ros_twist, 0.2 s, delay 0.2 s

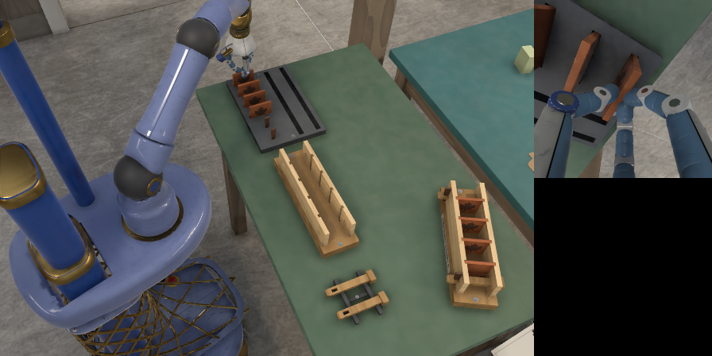R 544 291 67, 0 0 -100, 25 97 0, 3, tips 0 -12 146, 5 6 143, -6 6 143. Base. Camera -102 -747 1153, 34 48 -81, 81 -59 -1

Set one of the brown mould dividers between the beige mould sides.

twist: {linear: {x: 0.001, y: -0.003, z: 0.078}, angular: {x: 0.00, y: 0.00, z: 0.00}}
gripper: {position: 0.016}
thumb: {thumb_x: 0.000, thumb_y: 0.000, thumb_z: 0.000}
index: {index_x: 0.000, index_y: 0.000, index_z: 0.000}
middle: {middle_x: 0.000, middle_y: 0.000, middle_z: 0.000}
cmd_vel: {linear: {x: 0.000, y: 0.000}, angular: {z: 0.00}}
